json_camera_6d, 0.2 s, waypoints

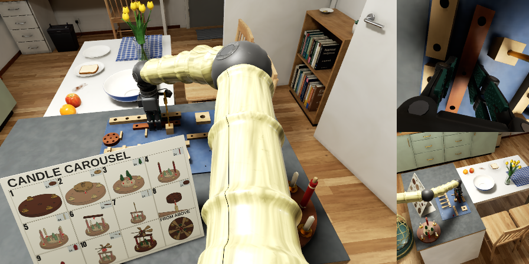R -178 -38 1028, 4 73 68, 9 68 -73, 34. Base. Camera 698, -4 -73 -69
{"arm": {"position": [-0.178, -0.038, 1.028], "rotation": [0.995, -0.091, 0.040, 0.092, 0.677, -0.730], "gripper": 0.034}, "base": [0.000, 0.000, 0.000]}

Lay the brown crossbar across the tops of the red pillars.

{"arm": {"position": [-0.178, -0.038, 1.028], "rotation": [0.995, -0.091, 0.041, 0.092, 0.677, -0.730], "gripper": 0.021}, "base": [0.000, 0.000, 0.000]}
